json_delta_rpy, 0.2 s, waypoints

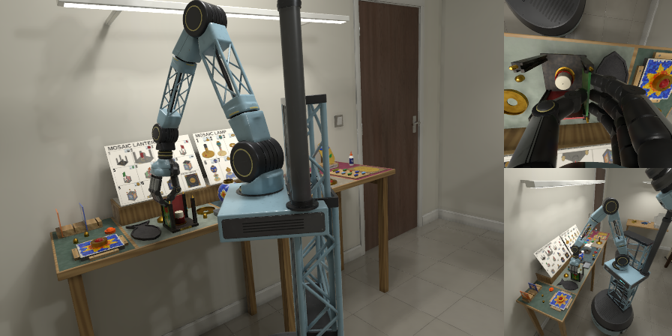R 464 -231 128, 12 8 -99, 79 59 14, 0, tips 0 -12 176, 30 9 178, 0 9 178, -30 9 178. Base. Camera 20 1085 502, 5 -98 -20, -100 -4 -9

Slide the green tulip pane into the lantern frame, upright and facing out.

{"arm": {"position": {"x": -0.8, "y": 0.0, "z": -3.0}, "rotation": {"roll": -0.1, "pitch": -0.1, "yaw": 0.0}, "thumb": {"thumb_x": 0.0, "thumb_y": -1.0, "thumb_z": 0.0}, "index": {"index_x": 0.0, "index_y": 1.1, "index_z": 0.0}, "middle": {"middle_x": 0.0, "middle_y": 1.1, "middle_z": 0.1}, "ring": {"ring_x": 0.0, "ring_y": 1.2, "ring_z": 0.1}}, "base": {"forward": 0.3, "left": 0.0, "turn_left": 0.1}}
